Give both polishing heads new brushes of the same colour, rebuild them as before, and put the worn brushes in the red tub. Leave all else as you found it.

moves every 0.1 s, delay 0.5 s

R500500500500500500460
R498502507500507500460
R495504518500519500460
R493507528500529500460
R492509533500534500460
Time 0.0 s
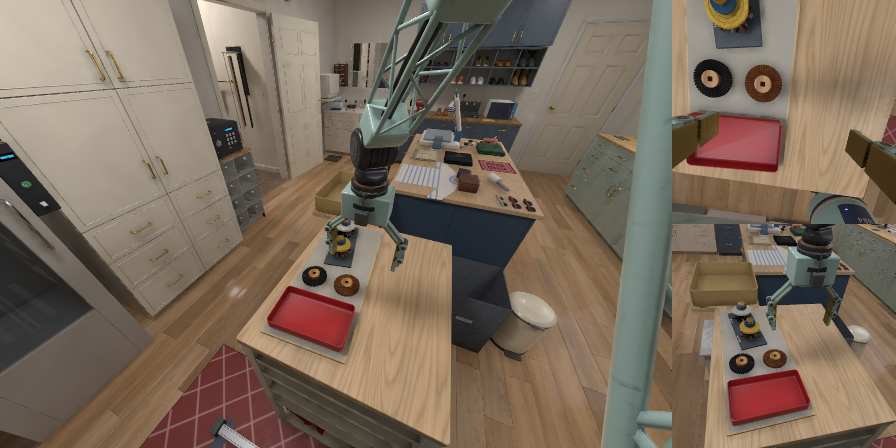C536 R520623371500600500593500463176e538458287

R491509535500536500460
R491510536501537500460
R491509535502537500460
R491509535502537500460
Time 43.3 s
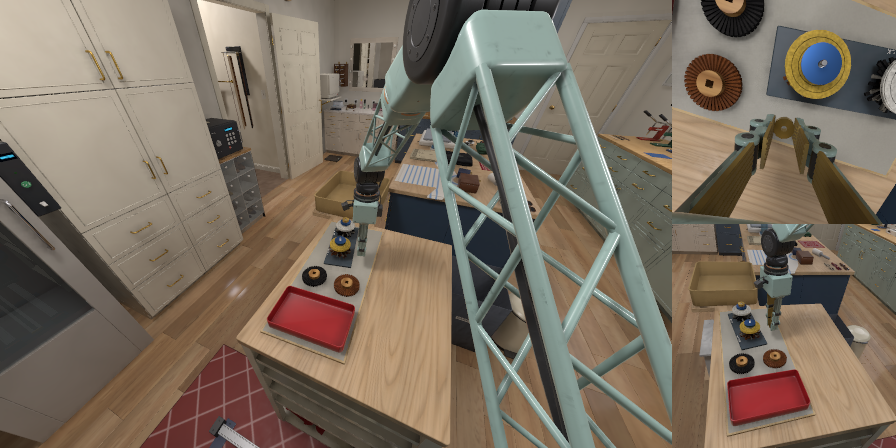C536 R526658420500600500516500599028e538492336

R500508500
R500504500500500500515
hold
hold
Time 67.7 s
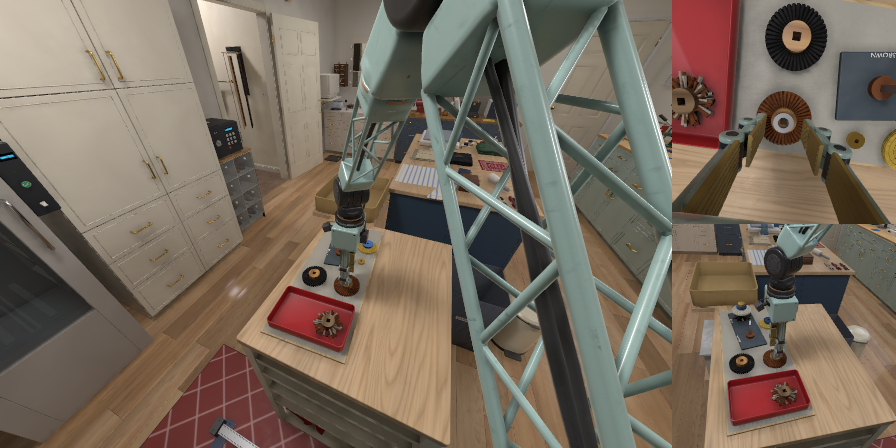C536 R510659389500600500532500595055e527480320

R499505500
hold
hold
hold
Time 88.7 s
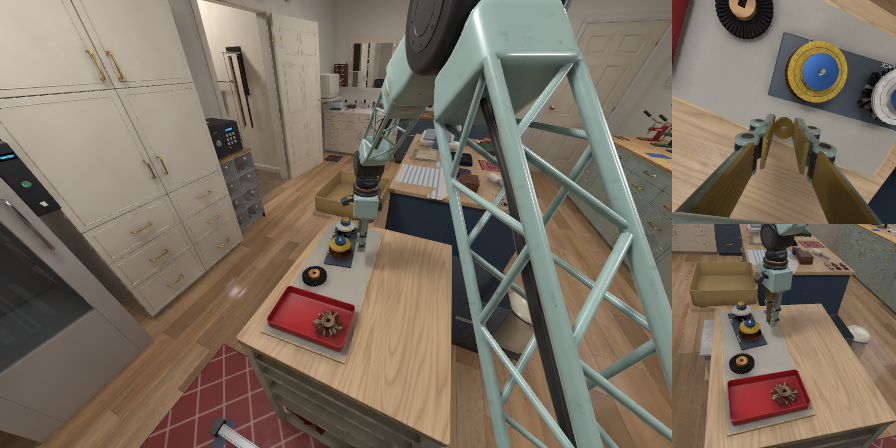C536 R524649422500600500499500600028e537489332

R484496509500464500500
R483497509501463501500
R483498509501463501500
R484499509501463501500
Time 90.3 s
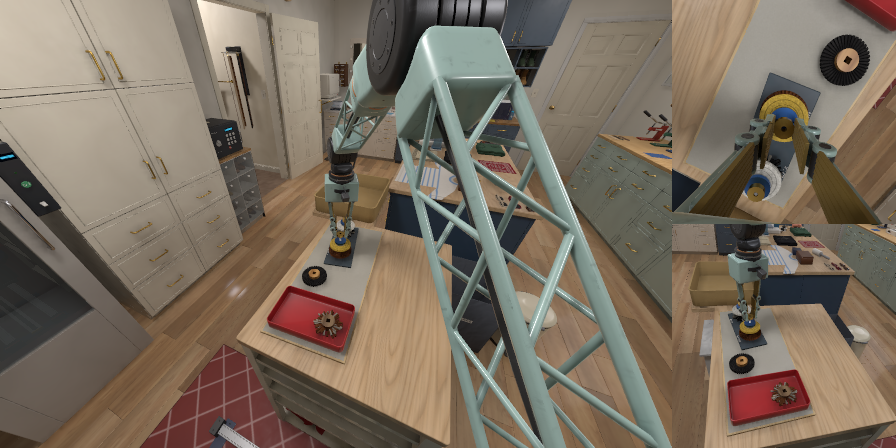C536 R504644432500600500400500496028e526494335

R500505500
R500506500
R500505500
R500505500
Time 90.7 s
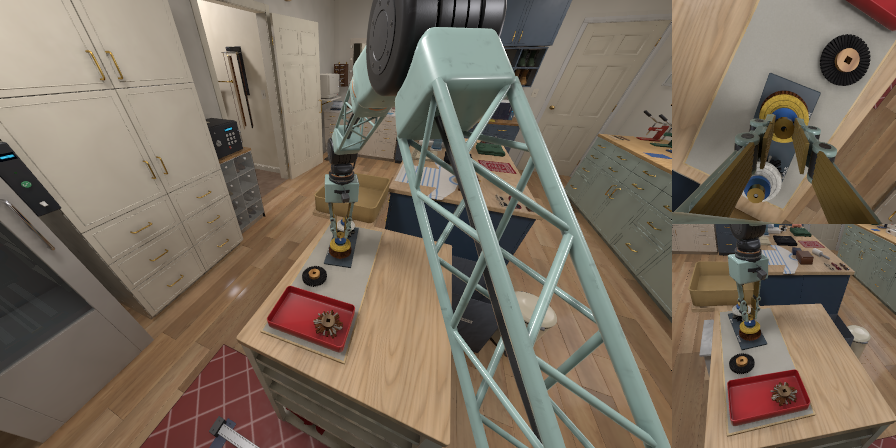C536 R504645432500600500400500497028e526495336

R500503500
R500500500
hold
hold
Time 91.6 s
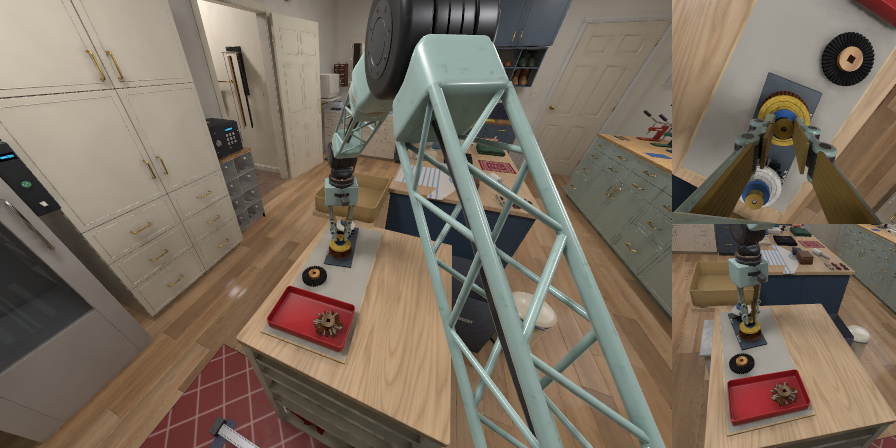C536 R504647432500600500400500497028e526496337

R500500500500542500500
R500500500500541500500
R500500500500541500500
R500500500500542500500
R501500500500542500500
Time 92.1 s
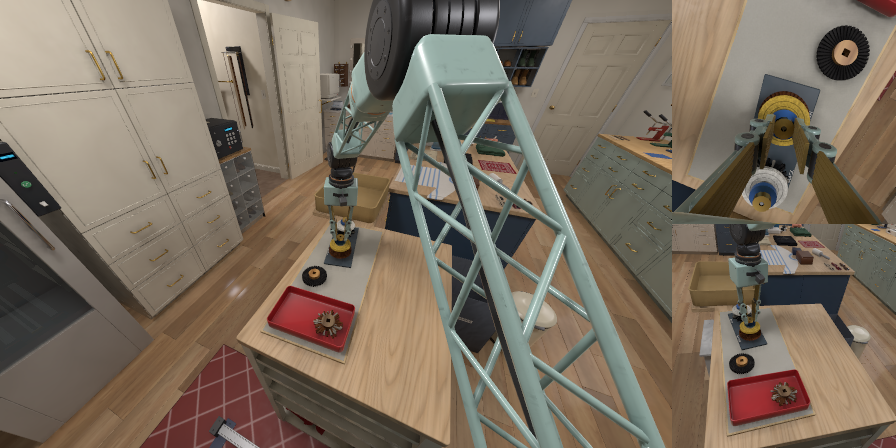C536 R504648432500600500402500521028e526496337

R501500500500542500500
R501500500500542500500
R500500500500541500500
R501500500500541500500
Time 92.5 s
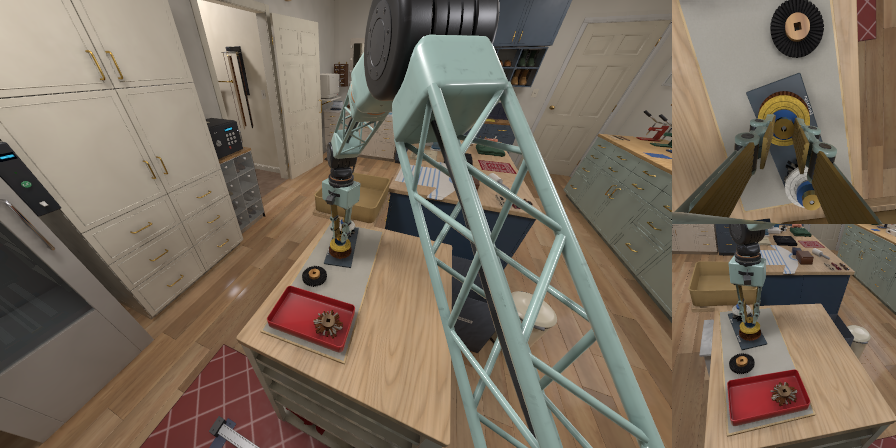C536 R504648432500600500433500574028e526496337

R501500500500542500500
R501500499500542500500
R501500499500542500500
R501500499500542500500
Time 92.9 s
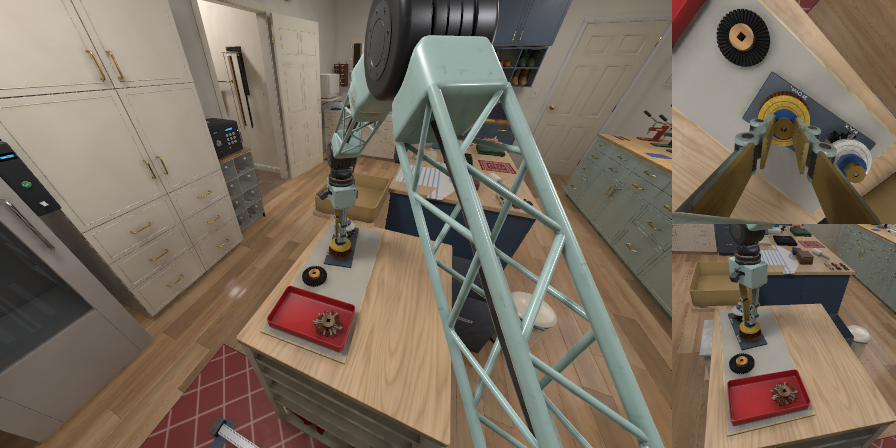C536 R504648432500600500489500599028e526496337

R501500499500542500500
R501500499500542500500
R501500499500542500500
R501500499500542500500
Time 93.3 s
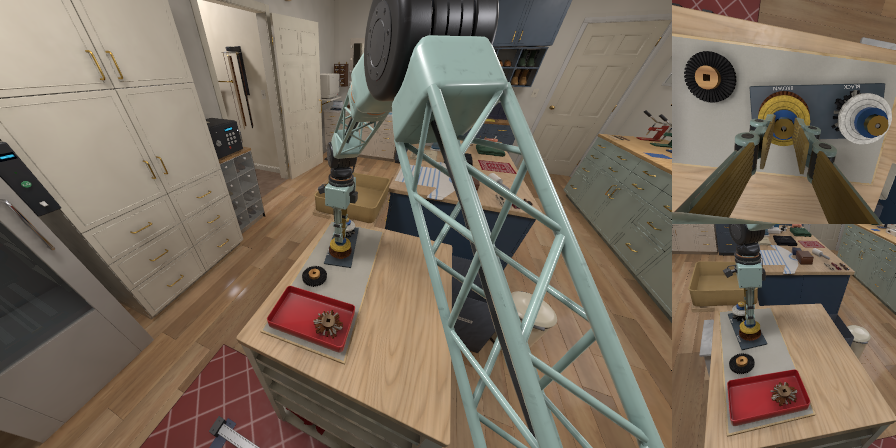C536 R504648432500600500542500591028e526496337

R500500499500541500500
R500500499500542500500
R500500499500542500500
R500500499500542500500
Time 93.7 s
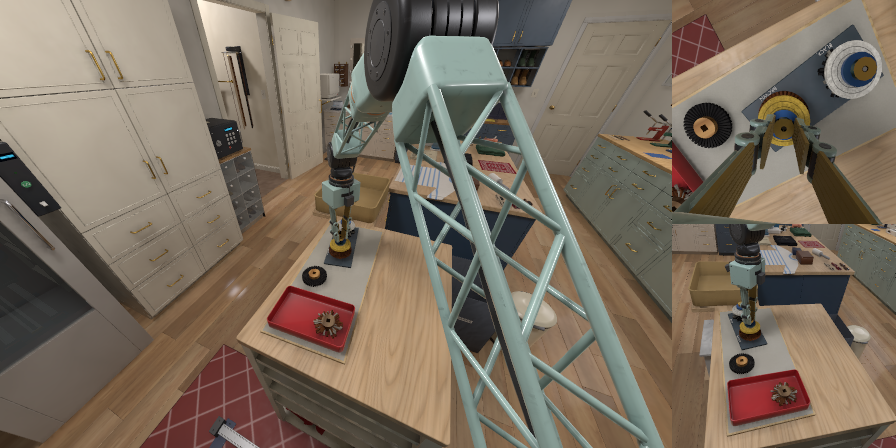C536 R504648432500600500591500542028e526496337

R500500499500542500500
R500500499500541500500
R500500499500542500500
R500500499500542500500
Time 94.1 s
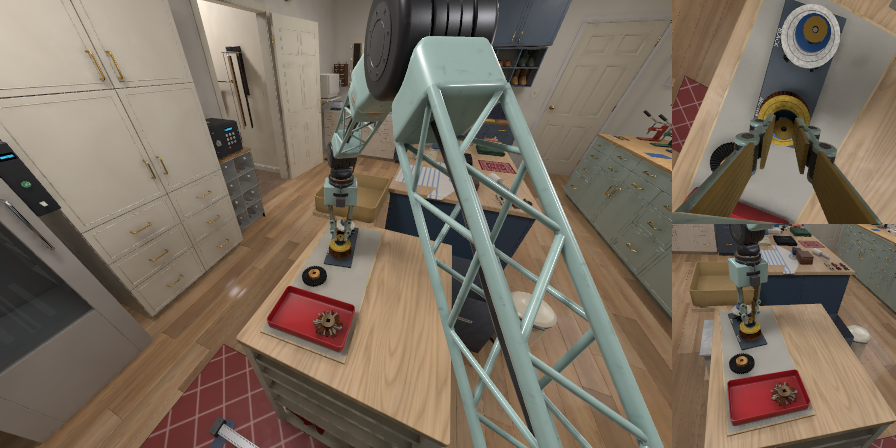C536 R504648432500600500598500481028e526497337

R500500499500542500500
R500500499500542500500
R499500499500542500500
R499500499500542500500
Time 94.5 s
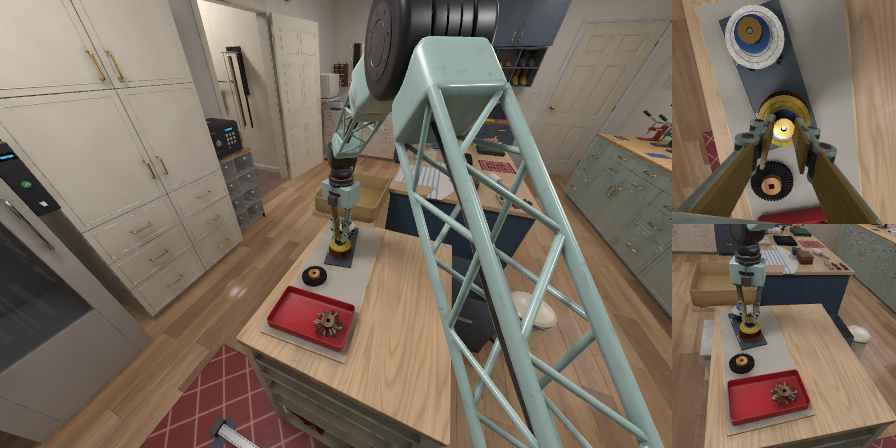C536 R504648432500600500569500427028e526497337

R499500499500542500500
R500500500500541500500
R500500500500541500500
R500500500500542500500
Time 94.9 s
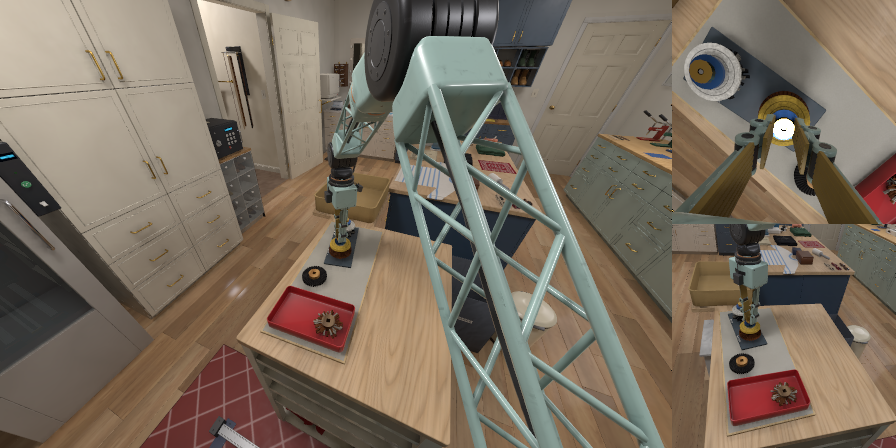C536 R504648432500600500513500401028e526496337

R499500500500542500500
R499500500500542500500
R500500500500537500510
R500500500500521500500
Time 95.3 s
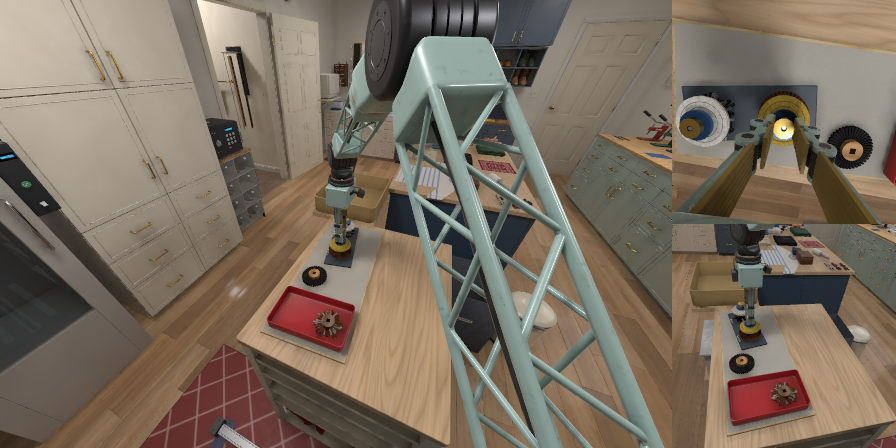C536 R504648432500600500460500408028e526497337

R500500500500507500500
hold
hold
hold
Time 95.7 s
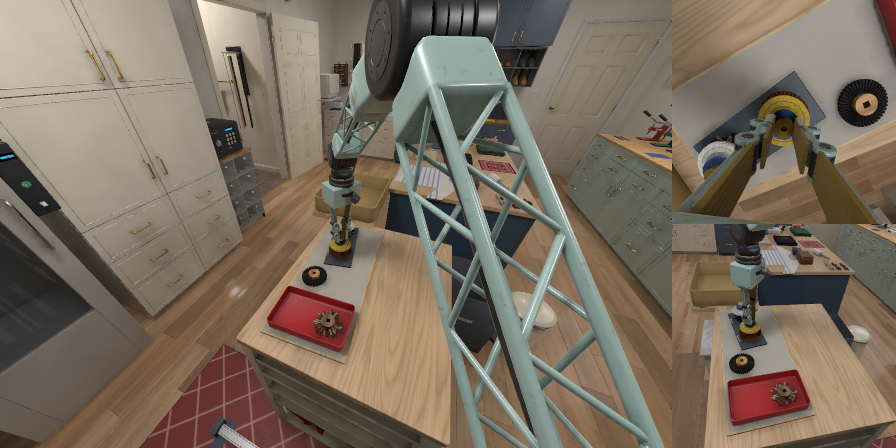C536 R504648432500600500411500454031e526496337

R500500500500482500500
R500500500500465500500
R500500500500458500500
R500500500500458500500
R500500500500458500500
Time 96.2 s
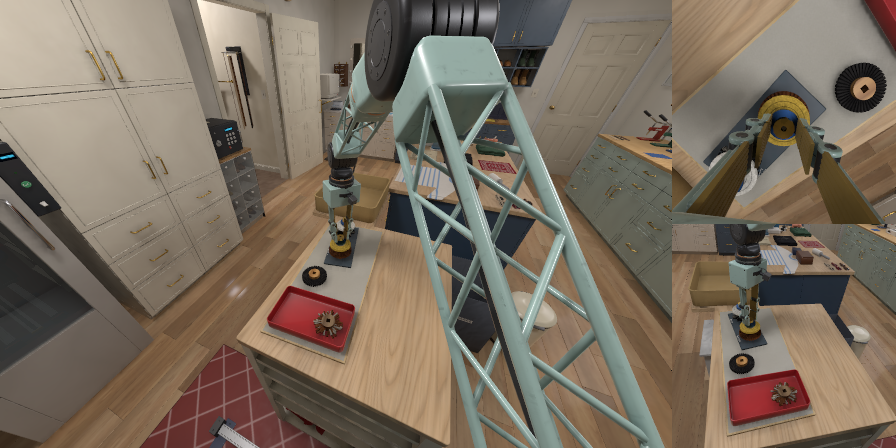C536 R504648432500600500409500460039e526496337

R500500500500458500500
R500500500500458500500
R500500500500458500500
R500500500500458500500
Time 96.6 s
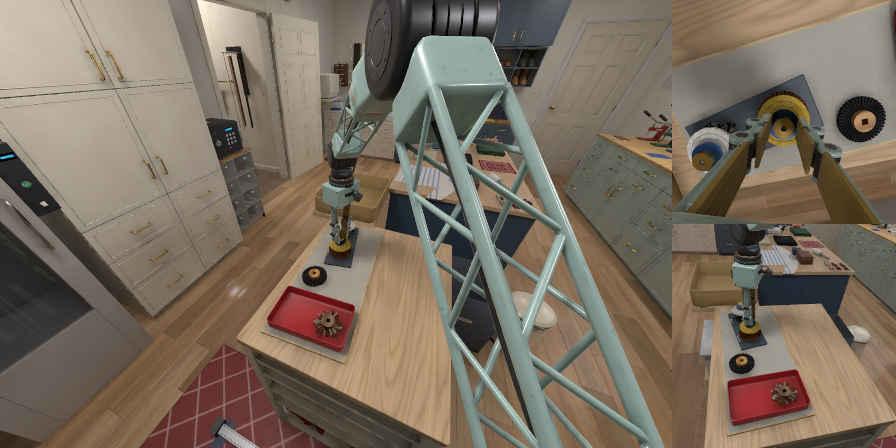C536 R504648432500600500444500417039e526496337

R500500500500459500500
R500500500500458500500
R500500500500458500500
R500500500500459500500
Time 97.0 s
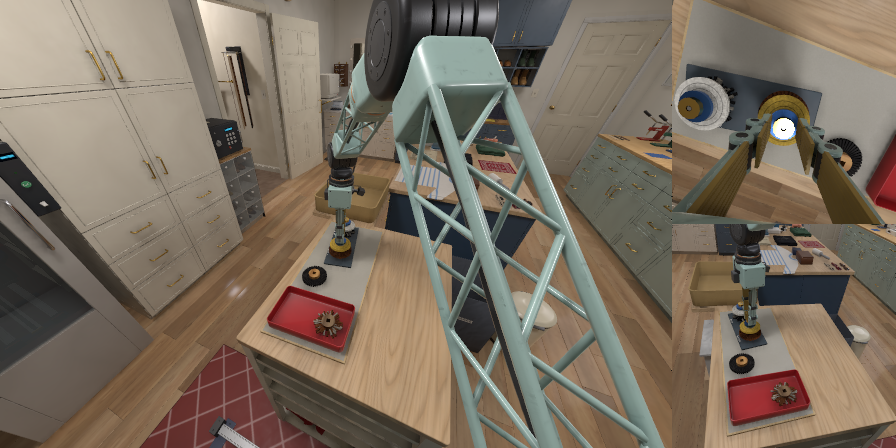C536 R504648432500600500504500400039e526496337

R500500500500458500500
R500500500500458500500
R500500500500458500500
R500500500500458500500
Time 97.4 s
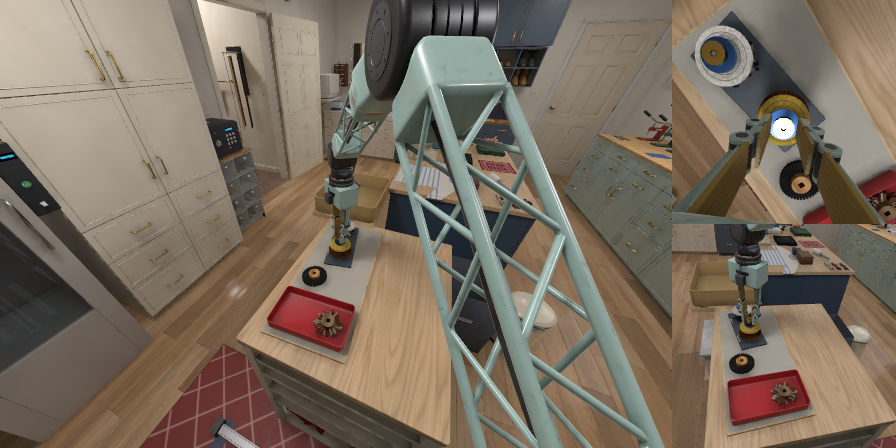C536 R504648432500600500561500421039e526496337

R500500500500459500500
R500500500500459500500
R500500500500458500500
R500500500500458500500
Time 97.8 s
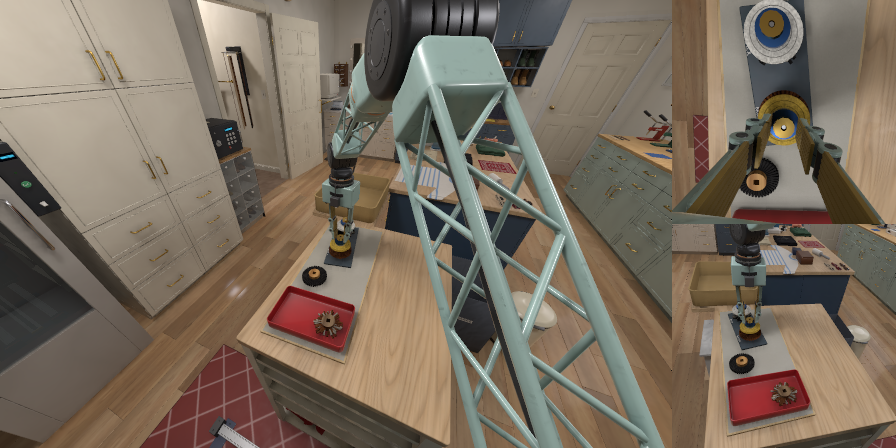C536 R504648432500600500593500464039e526496337

R500500500500458500500
R500500500500458500500
R500500500500458500500
R500500500500459500500
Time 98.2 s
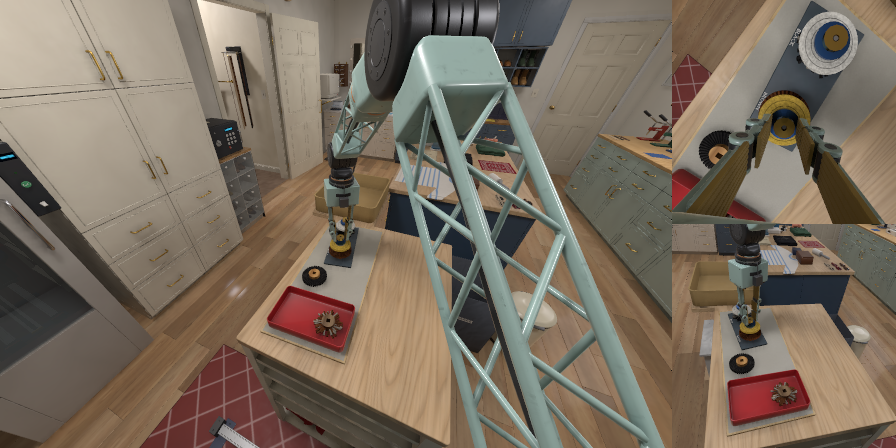C536 R504648432500600500597500525039e526496337

R500500500500459500500
R500500500500458500500
R500500500500458500500
R500500500500459500500
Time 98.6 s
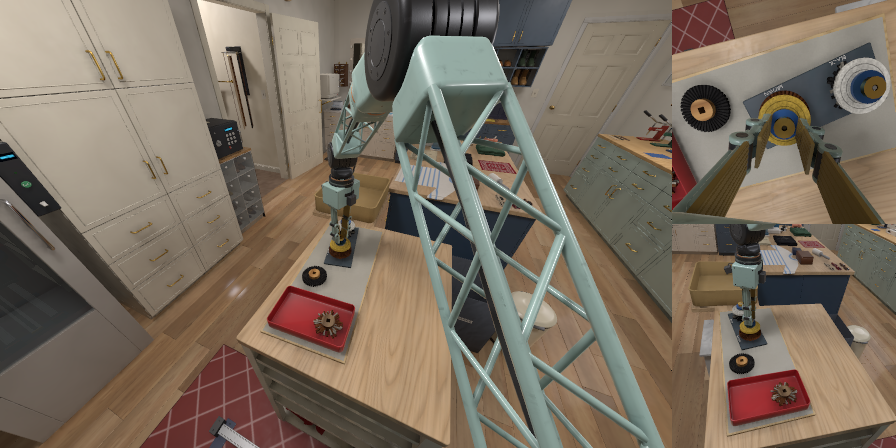C536 R504648432500600500557500582039e526496337

R500500500500459500500
R500500500500458500500
R500500500500458500500
R500500500500458500500
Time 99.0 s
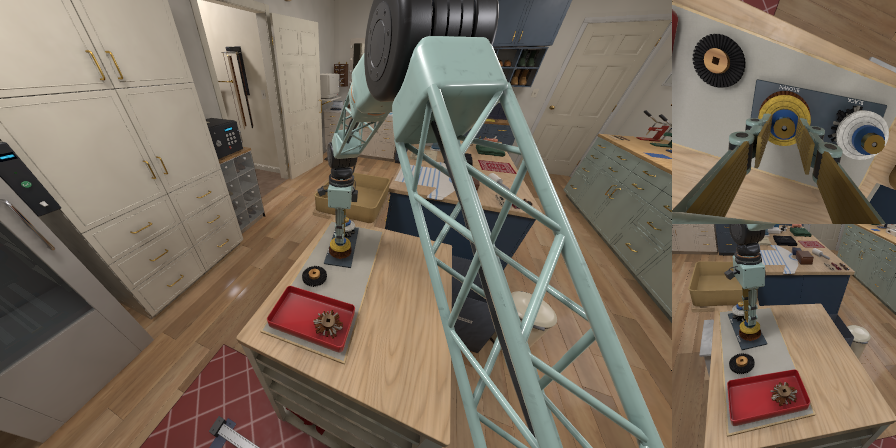C536 R504648432500600500506500600039e526497337

R500500500500459500500
R500500500500459500500
R500500500500458500500
R500500500500458500500
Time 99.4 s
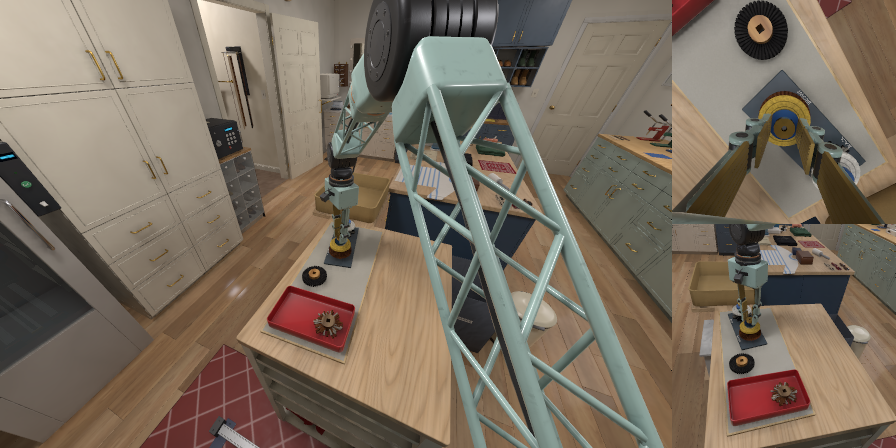C536 R504648432500600500440500580039e526497337

R500500500500463500500
R500500500500479501500
hold
R501500500500500500500
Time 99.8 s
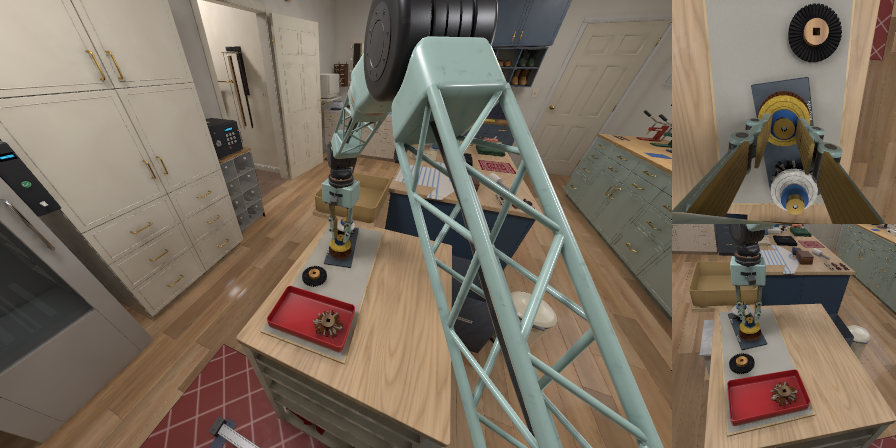C536 R504648432500600500405500530039e526497337

R500500500500500500481
hold
hold
hold
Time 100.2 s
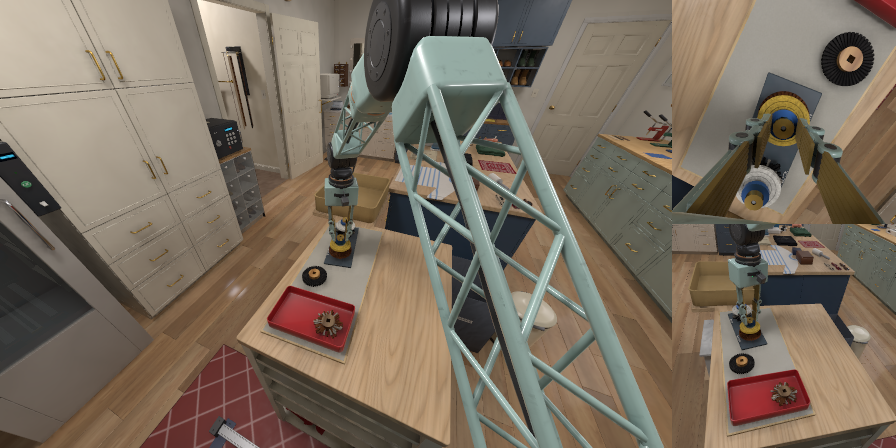C536 R504648432500600500400500496039e526496337

hold
hold
hold
hold
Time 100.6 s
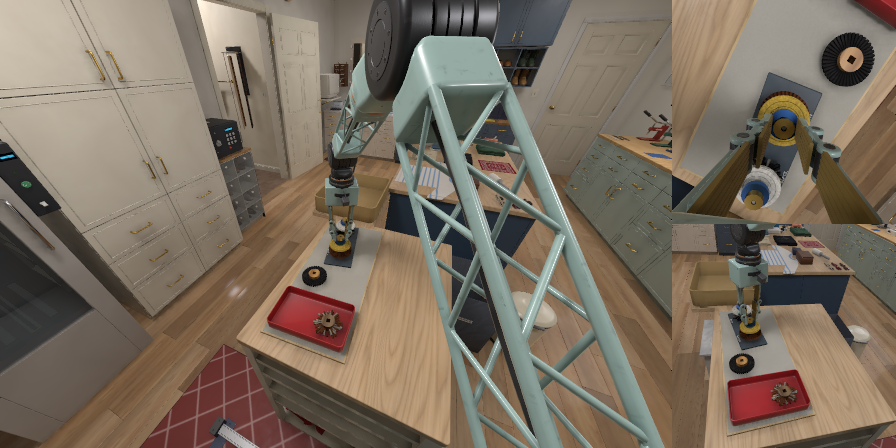C536 R504648432500600500400500496031e526496337

R500500500500518500500
R500500500500535500500
R500500500500542500500
R500500500500542500500
R500500500500542500500
R500500500500541500500
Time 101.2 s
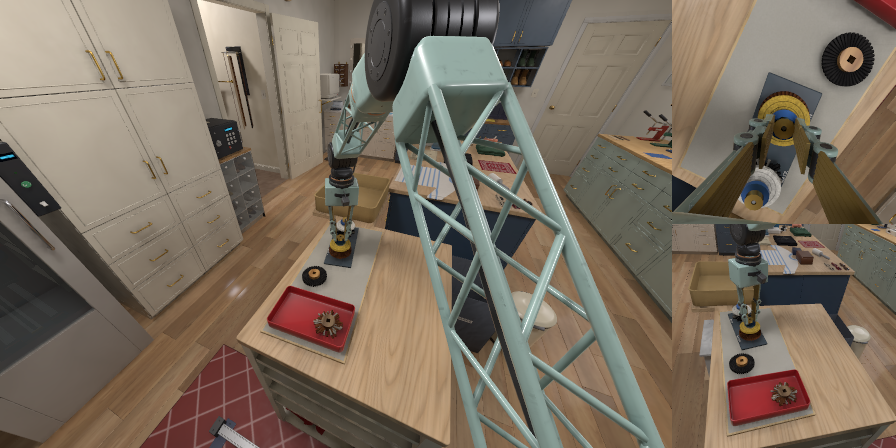C536 R504648432500600500400500499030e526496337

R500500500500542500500
R500500500500542500500
R500500500500542500500
R500500500500542500500
